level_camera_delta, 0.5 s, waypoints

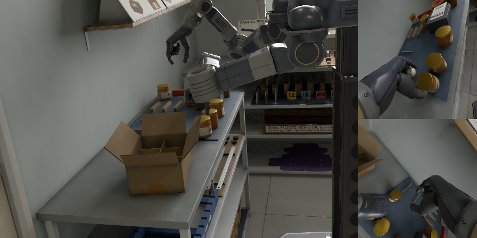R -40 355 1718, 0 100 0, -100 0 -5, 22, tips 15 21 124, 15 73 125, 6 44 74, -10 40 66, -22 39 59. L 31 546 1644, 0 100 0, 49 0 -87, 52, tips 15 -3 125, 15 -95 126, 6 -43 74, -10 -40 65, -21 -39 59. Base. Camera 668, -4 33 94, 99 11 0

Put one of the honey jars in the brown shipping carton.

R500501499500500500501t500500500i499501500m500500500r500500500l500500500 L498538498500500500492t500493500i500505500m500500500r500500501l500500501 B500500500
